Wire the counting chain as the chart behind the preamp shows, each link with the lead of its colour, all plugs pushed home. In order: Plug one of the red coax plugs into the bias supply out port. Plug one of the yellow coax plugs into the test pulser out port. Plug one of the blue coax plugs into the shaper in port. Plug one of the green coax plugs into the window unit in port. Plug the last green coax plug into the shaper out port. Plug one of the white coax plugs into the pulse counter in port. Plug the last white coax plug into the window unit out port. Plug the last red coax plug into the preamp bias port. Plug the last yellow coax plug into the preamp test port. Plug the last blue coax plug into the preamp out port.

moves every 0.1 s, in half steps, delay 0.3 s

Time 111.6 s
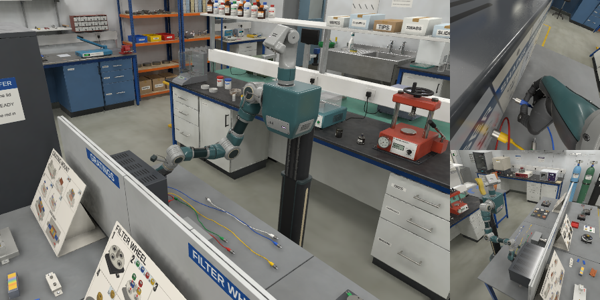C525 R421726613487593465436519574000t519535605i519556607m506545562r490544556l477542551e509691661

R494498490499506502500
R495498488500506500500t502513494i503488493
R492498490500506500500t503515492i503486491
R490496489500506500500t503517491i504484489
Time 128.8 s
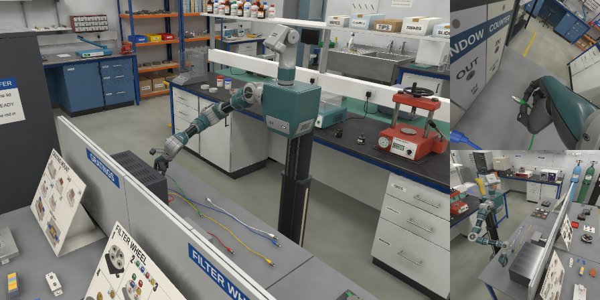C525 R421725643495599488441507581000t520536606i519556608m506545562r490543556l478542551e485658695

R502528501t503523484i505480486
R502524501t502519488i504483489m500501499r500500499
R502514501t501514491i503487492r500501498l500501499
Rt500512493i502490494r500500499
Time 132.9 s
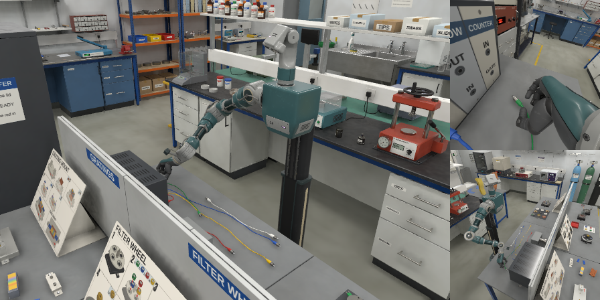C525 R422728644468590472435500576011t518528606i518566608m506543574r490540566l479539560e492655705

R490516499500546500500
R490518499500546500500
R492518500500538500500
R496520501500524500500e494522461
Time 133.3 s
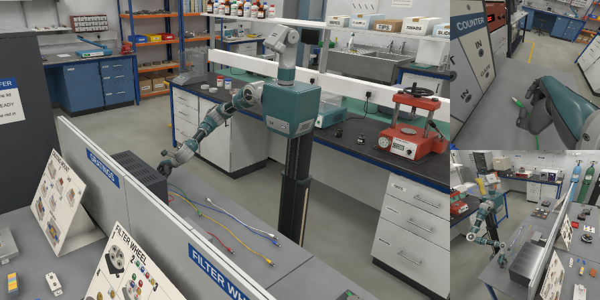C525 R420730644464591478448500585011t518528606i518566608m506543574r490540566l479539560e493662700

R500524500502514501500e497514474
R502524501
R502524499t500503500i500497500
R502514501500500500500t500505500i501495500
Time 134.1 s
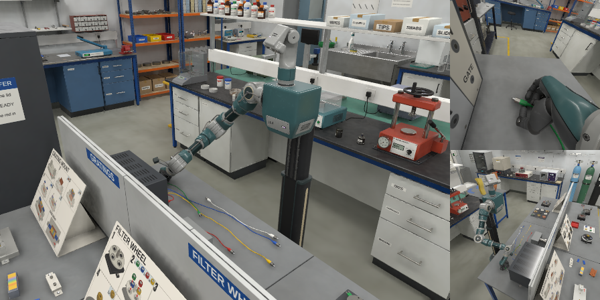C525 R417738644459590490476499597008t518530606i518564608m506543574r490540566l479539560e493673686

Rt499502501i500496501
Rt499499500i500500501
Rt500508496i502493496m500500499r500500499l500501498
Rt501517490i503485489m500500497r500500497l501500497
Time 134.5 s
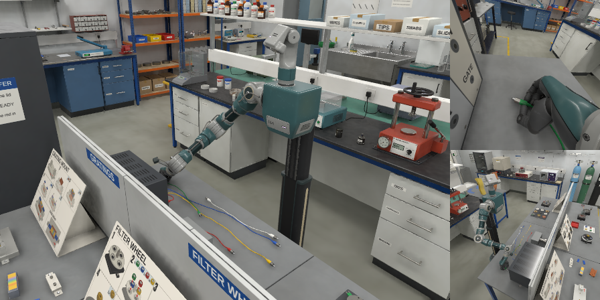C525 R417738644459591490476500597003t519533606i518559607m506543574r490540566l479539560e493673686

Rt502523486i504480485
Rt502521487i503481486m500500497r500500497l501501497
Rt502522487i504479486m500500497r500500497l501500497
Rm500500497
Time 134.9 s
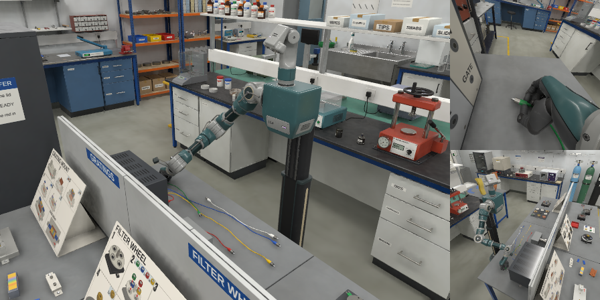C525 R417738644459591490476500597000t519535605i519556607m506543573r490540566l479539559e493673686

Rm500500497r500500497l500500498
hold
Rt503522486i505479485m500500497r499500497l500500498
hold
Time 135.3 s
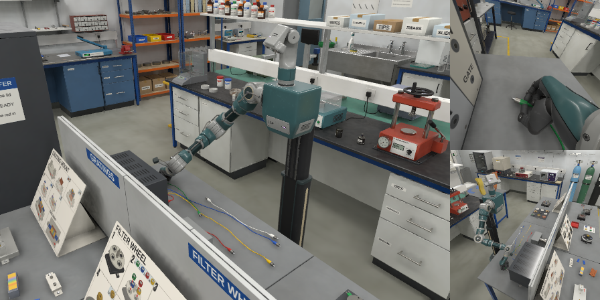C525 R417738644459591490476499597000t518536605i519556607m507543569r491540561l480539555e493673686

Rm500500497r500501498l500501498
hold
R506494500
R506478500m500501499r499501499l500501499
R503462497498496499500t503520487i505481486
R504456493495490497500t502516490i504484489m500501499r499501499l500501499
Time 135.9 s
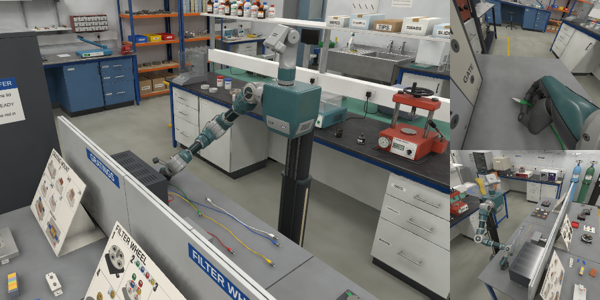C525 R417738644459591490476499597000t518536605i519556607m507543564r490540557l479540552e493673686

R503446482491476494500t501512493i502488492m500501498r500501498l500501499
R501442471486464490500t501509495i502490494e484452543
R500468461483454485500m500501499r500502499e485454540
R497498458484454483500t501511494i500489493m500500501e488468522
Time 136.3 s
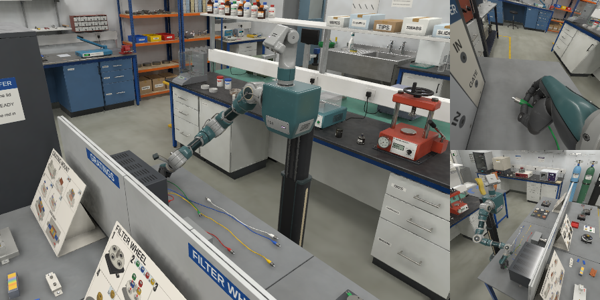C525 R417732643461591487473502596000t518536606i519556607m507544563r490541556l478541551e492670689

R488510460489468487500t502514492i503487492
R480506468495484495500t502516490i503485490l500500501
R487504480t502515491i503486491
Rt501511494i502490494m500500499l501500500
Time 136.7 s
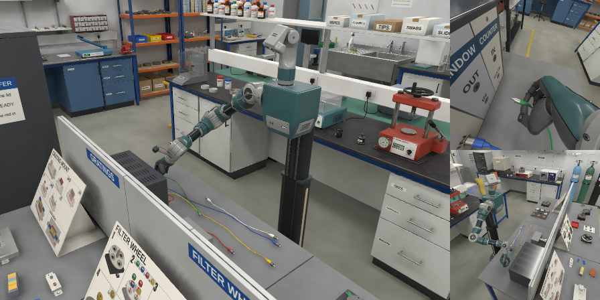C525 R418726635477592468446515583000t518535606i519556607m507545561r490543555l478542550e489662696

R504498501500500500500t501510495
Rm500501500
Rm500500501
R501500498
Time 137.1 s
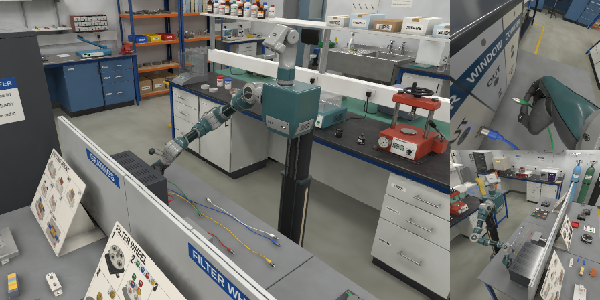C525 R415727630482592464441519579000t518536606i519556607m507545562r490543555l478542551e488663693

R492500492501498498500
R485498486501494498500
R481498485501494498500
R485500488501496498500
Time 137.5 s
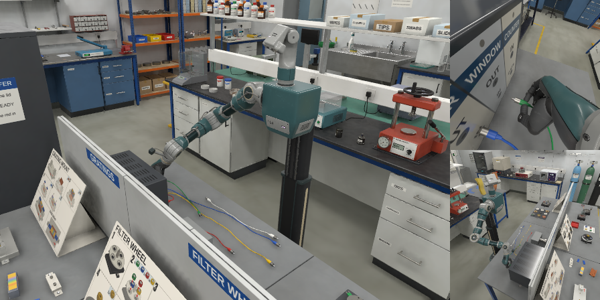C525 R414727631482592464441519578000t518535606i519556607m507545562r490543555l478542550e488663693

R494498492501498498500
R501498496
hold
hold
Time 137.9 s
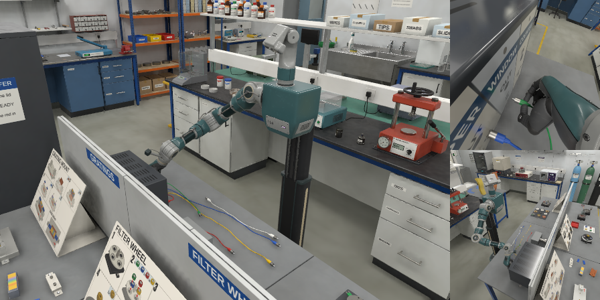C525 R410727628485592464438519576000t518535606i519556607m507545563r490543555l478542550e486664689

hold
R501498498
R499498498
R497498495
R496498493
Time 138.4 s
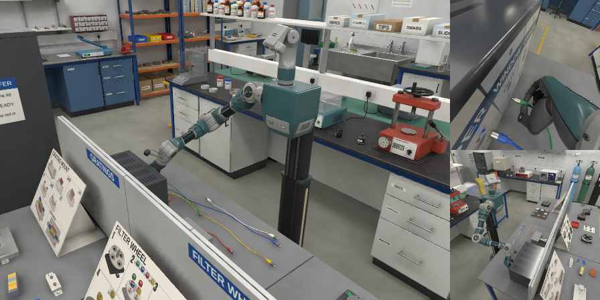C525 R410727627485592464438520576000t518535606i519556607m507545563r490543555l478542550e486664689

R496498493500502500500
R494498492500506500500
R494498490500506500500t502512493i502488493l500500501
R494498490499506502500t503515491i503486491
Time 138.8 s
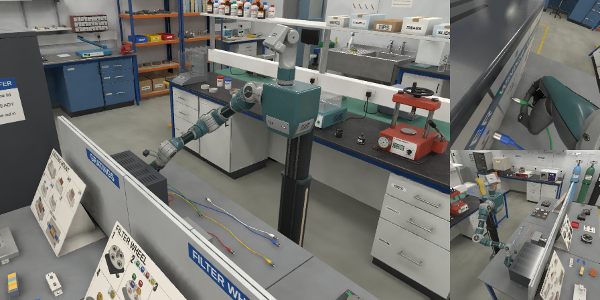C525 R409727626485592464438520576000t518535606i519556607m507545563r490543555l478542550e485665688

R493496488499506502500t504517490i503484489
R493496486500504500500t504519488i502482487
R493496488500504500500t505521487i504480486
R492496490t506522485i505480485
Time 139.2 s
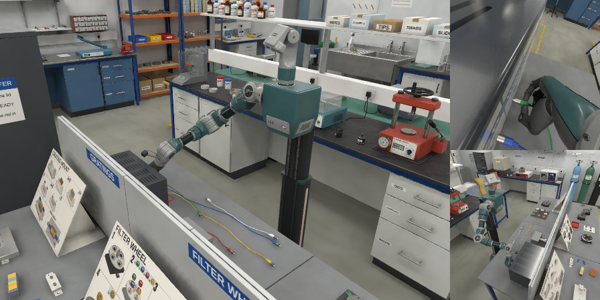C525 R408727626484592465442519579000t517535605i521556607m507545563r490543555l478542551e485666685

R490496489499504502500
R489496487
R487496486
R490496489
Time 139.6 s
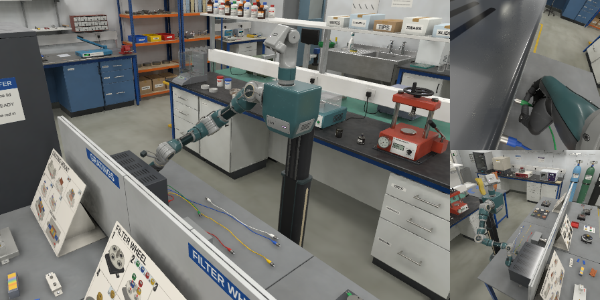C525 R408727625483593466444519581000t516536605i519556607m507545563r490543555l478542551e484667683

hold
hold
R494496492497498503500
R497496495494496507500
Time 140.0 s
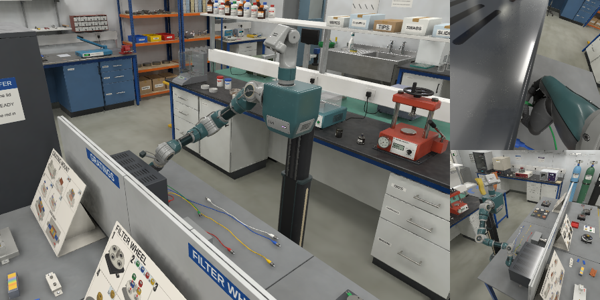C525 R407727624482592466445519581000t516536605i519556607m507545563r490543555l478542551e484667682

R501498498494496509500
R504498501494496509500
R505496503494498507500
R507496504496498507500
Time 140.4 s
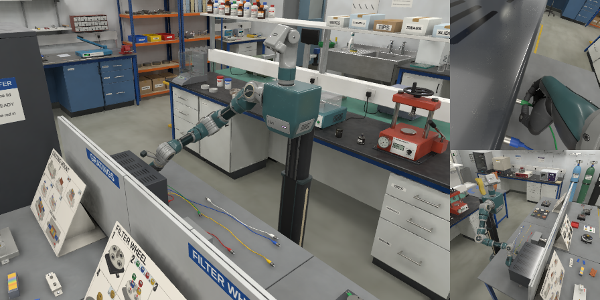C525 R407727624481591464443519580000t516536605i519556607m507545563r490543555l478542551e485667683

R507496504497498505500
hold
hold
hold
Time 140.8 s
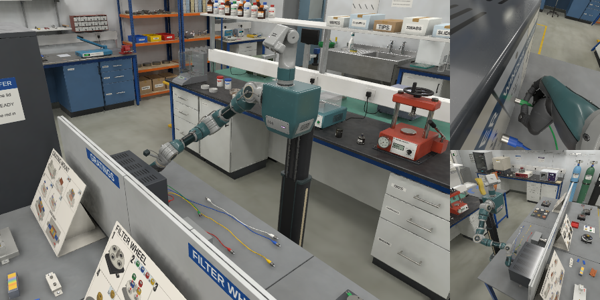C525 R407727624477589460441519578000t518536606i519556607m507545563r490543555l478542551e487667687

hold
R501496502t503516490i503485490
R502496501t501505498i501495498
R500494500t500499500i500501500
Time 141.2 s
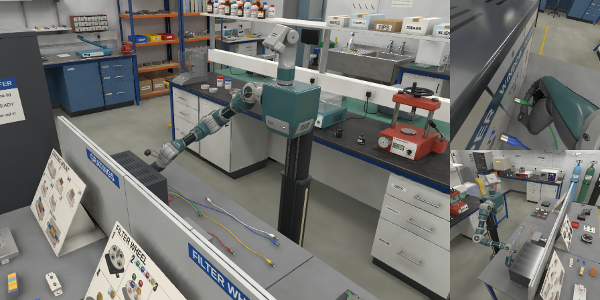C525 R408727624476588459440520578000t519536606i519556607m507545563r490543555l478542551e487666688

R502492501t500499500
R505486503t500498499i499502499
R513480506500498500500t500497500i499502500e495484517
R535472501502490501500t500494501i499507500m500499502r500499502l500499501
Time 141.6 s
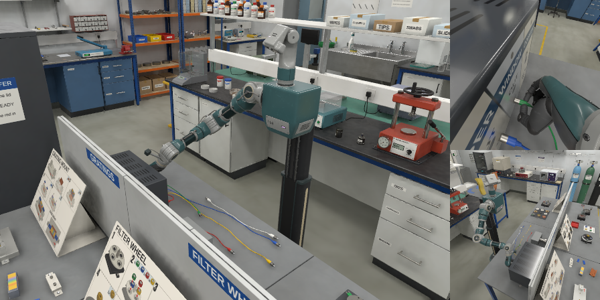C525 R407727625476588460440520578001t519535606i519557608m507545563r490543555l478542551e487666688

R560468491503480503500t499495500i499507500m500499506r500499504l500499502
R590470474505464505500t499497500r500498507l501498505
R610476459505452505500m500500506r500499504l501499503
R620486445507444506500m500500506l501498505e510470540
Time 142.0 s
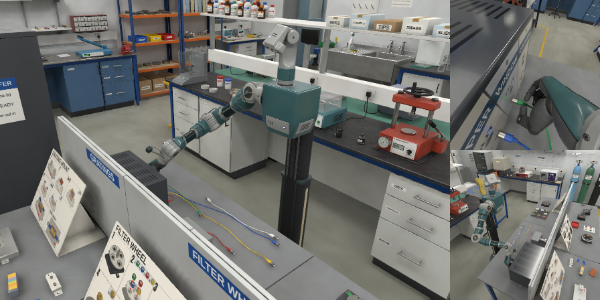C525 R410723625477589459438519576006t519531606i518560608m507545563r490543556l478542551e487663692

R623496436506440508500r500500502l500499504e508480525
R619504428504436507500m500500503e509494513
R618510424504436507500r500500502e510508503
R613518419502436509500m500500501r500500502l501500501e509520490
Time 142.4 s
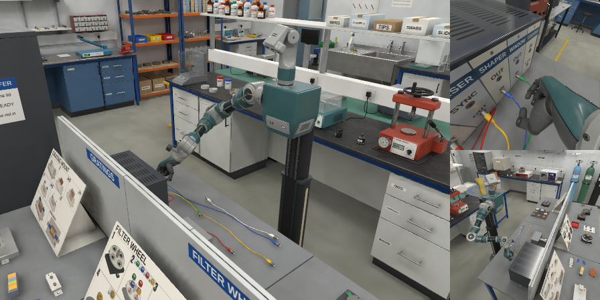C525 R433718617487589457416513553011t518528606i517565607m507544571r490541561l478540556e490658701

R606524415502436509500e508530479
R591530415500442508500e506536471
R576534419500448508500r500499501e503536466
R556530437498460506500e502528469
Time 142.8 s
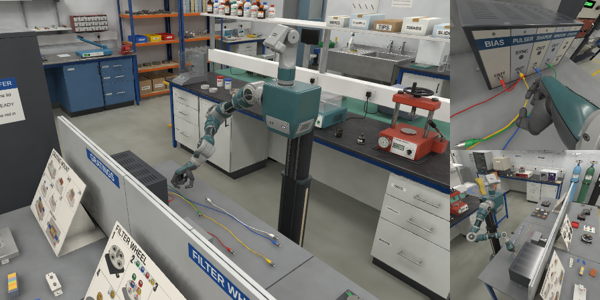C525 R458720601502590457401507509011t518528606i517565607m507544574r490541564l478539559e492660701

R539522457499472504500r500499501e499516479
R518512480499486502500
R506502493
hold
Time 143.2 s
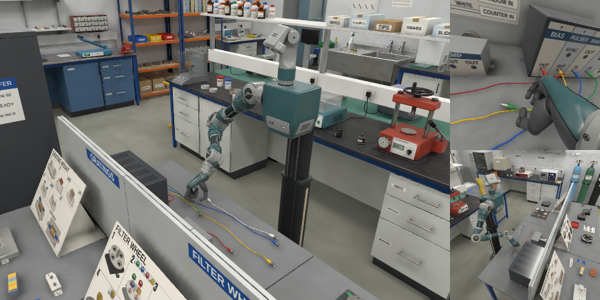C525 R475726585513591460404501471011t518528606i517565607m507544574r490541565l479539559e493668693

hold
R501516490
R497532481500498500500
R497534481
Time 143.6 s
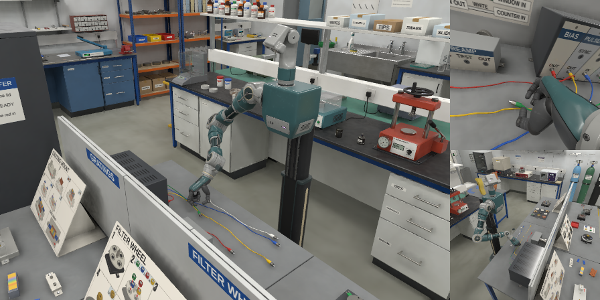C525 R477728582515591461406500465011t518528606i517565607m507544574r490540566l479539559e493669692

R495528488
R491518494
R487508494
R483502493
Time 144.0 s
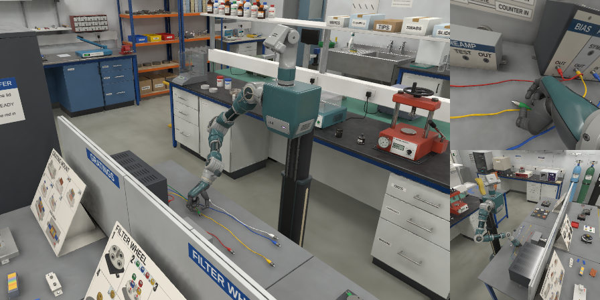C525 R476733579515591461407500464011t518528606i517565607m507544574r490540566l479539559e494672688

R484500491
R486500492
R487500494
R493508496
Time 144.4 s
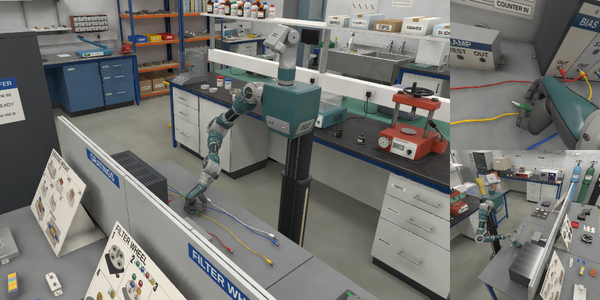C525 R473736577515591461407500464011t518528606i517565607m507544574r490540566l479539559e494673686

R498514499
R502512499
hold
R502504501500500500500t499500501
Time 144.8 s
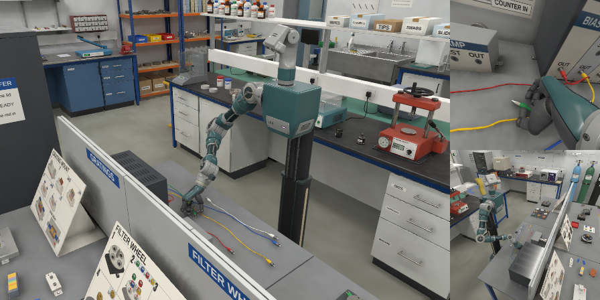C525 R470737576515591461407500464011t518528606i517565607m507544574r490540566l479539559e493673685

Rt499502501i500498500
Rt499504501i500496501
Ri500495500
Rt500504500i501495500
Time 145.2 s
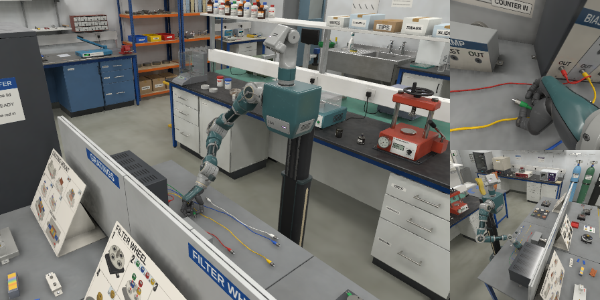C525 R470738576515590460407500464011t518529606i517565607m507544574r490540566l479539559e493674685

Ri501495500
Ri500495500
Rt499502500i500495500
Rt499500500i500498500
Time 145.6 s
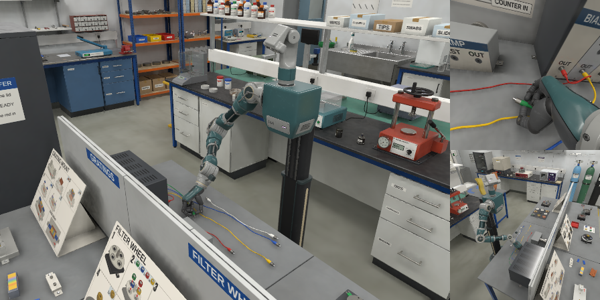C525 R470738576515590460407500464005t518532606i518560608m507544574r490540566l479539559e493674685

Rt500508496i502492495m500500499r500500499l500500499
Rt501518490i503484489m500500497r500500497l500500497
R504504501t502525485i505479484
Rm500500497r500500497
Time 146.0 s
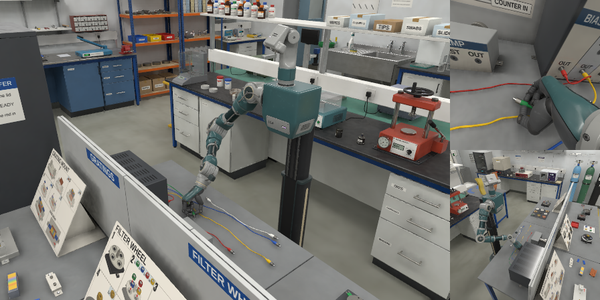C525 R470738576515590460407500464002t518533606i518557608m507544574r490540566l479539559e493674685

Ri504478484m500500497r500500497l501501498
Rm500500497l501501498
Rt503523485m500500497r500500497l501501498
Rt503524484i505477483m500500497r500500497l500500498
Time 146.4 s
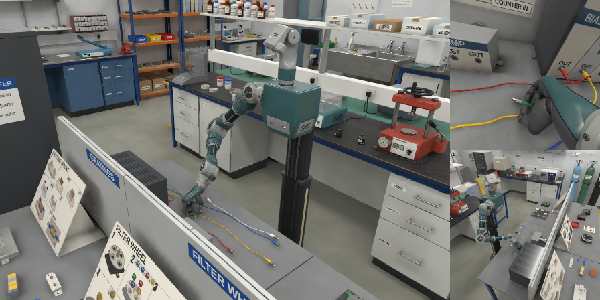C525 R470738576515590460407500464000t518535605i519556607m507544571r490540562l479539557e493674685

hold
Rm500500497r500501498l500500498
hold
hold
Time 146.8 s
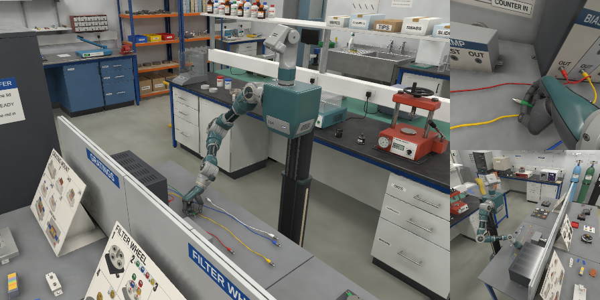C525 R470738576515590460407500464000t518535606i519556608m507544567r490540559l479540554e493674685

Rm500501498r499501499l500501499
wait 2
Rr500501499l500501499
hold
Rt503522486i505479485m500500501r500501500
Rt501512494i502491493m500499505r500498502l501499503
Rt500499499i500505498m500499509r500498507l501497505
Rt500493502i499510500m499500507r500498508l501498507
Rt499491503i498511501m499500505
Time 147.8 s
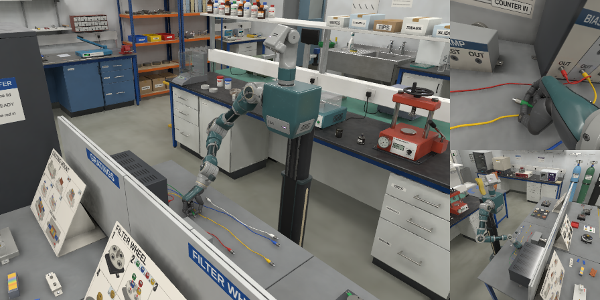C525 R470738576515590460407499464000t518535606i519555608m507545563r490542556l478542551e493674685

Rt499490504i498509501m500500504r500501503l500500504
Rt499492501i499506500r500500502l500500502
Rt498493501i499502500m500500502
R506504502t498497500
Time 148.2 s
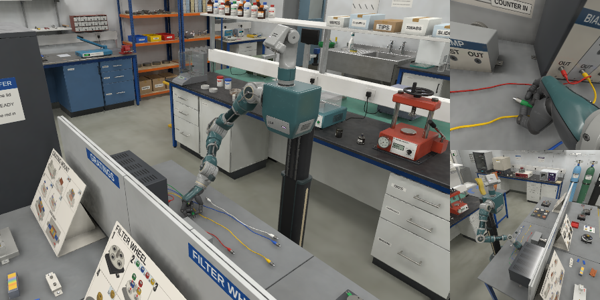C525 R470738576515590460407500464008t518531606i518565608m506544572r490540564l479539558e493674685

Rt499505499i501494499m500500499r500500499l500500499
R506498502t500513496i502488495m500500497r500500497l500500497
R504492501t501519492i503483491l501500497
R503476503t501515494i502488494m500500497r500500497e488486507
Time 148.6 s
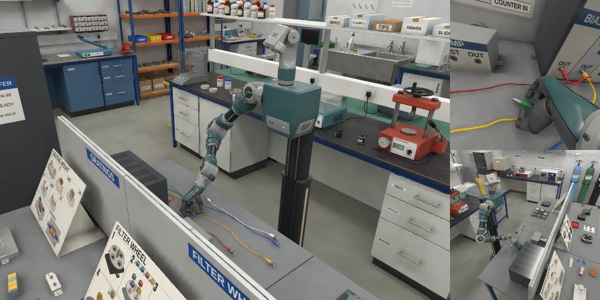C525 R470738576515590460407500464014t518527606i517569608m506544574r490540566l479539560e493674685

R505456505t500492503i499506504m500500502r500500502l500500502
R507452512t499490503i498507505r500500502l500500502
R509462521t499489503i498509505
R506476522t500496501i500503501r500500502l500500501
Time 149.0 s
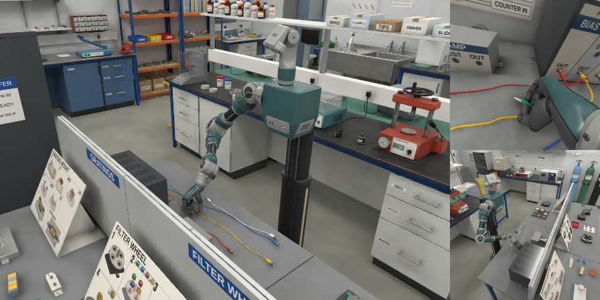C525 R470734577515591461407500464001t518536604i519560604m506544571r490540563l479539557e492673685

Ri500499499m500500501
Rt500502499
R502500499
hold
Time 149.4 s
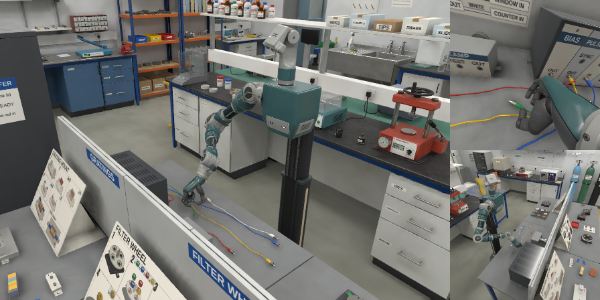C525 R471727581515591460407500464014t517526607i517567609m506544574r490540566l479539559e490668690

R503508495500504500500
R504526485500512500500
R501536480500516500500
R498536485499512502500
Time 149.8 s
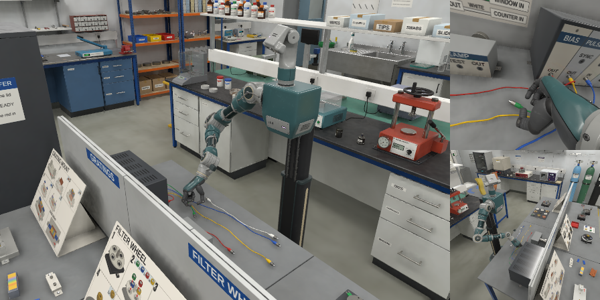C525 R471727580515591460407500464012t517528606i517566608m506543574r490540566l478539559e490668690

R494526490499506502500
R491516495
R488506497
R488502497
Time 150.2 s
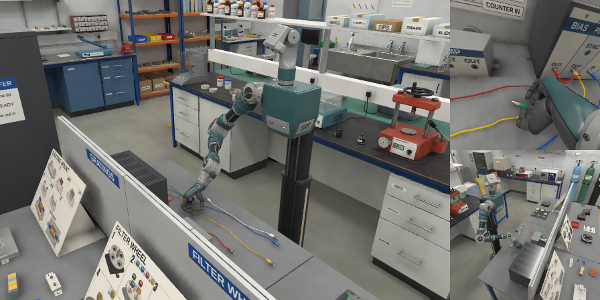C525 R470735577511591459404500473012t517528606i517566608m506543574r490540566l478539559e495674685

R491504495
R497512497
R502512499
R504508501e496496501
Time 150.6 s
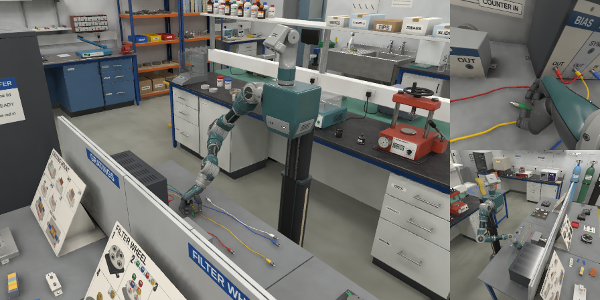C525 R468736576511591459404500473012t517528606i517566608m506543574r490540566l478539559e495675684

Rt500501501i500497500
Rt500503501i501495500
hold
Rt500504501i501495500
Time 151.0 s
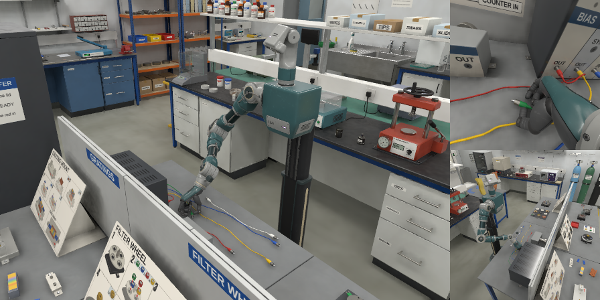C525 R467738576511590459404499473011t518529606i517566608m506543574r490540566l478539559e494675683

Ri500495500
Ri500495500
Rt499503500i500495500
Rt499502500i501495500
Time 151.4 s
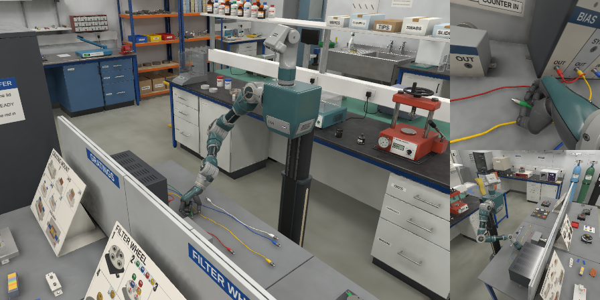C525 R467738576511590459404500473006t518531606i518560608m506543574r490540566l478539559e494675683

Rt500508496i502492495m500500499r500501498l501500499
Rt501518490i504484489m500500497r500500497l501500497
Rt502525484i505478482
Ri505478484m500500497r500500497
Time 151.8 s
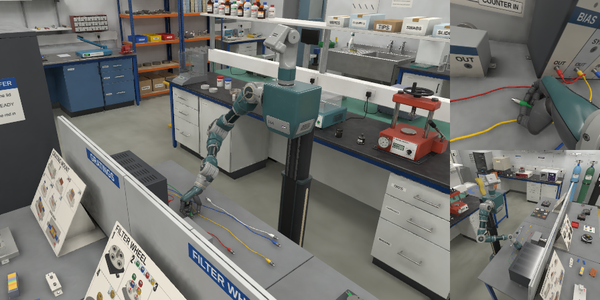C525 R467738576511590459404499473002t519533606i519556608m506543574r490540566l478539559e494675683

Rm500500497r500500497l500500498
Rm500500497r500500497l500500498
Rt502524484m500500497r500500497l501501498
R502506501i505477483m500500497r500500497l501501498
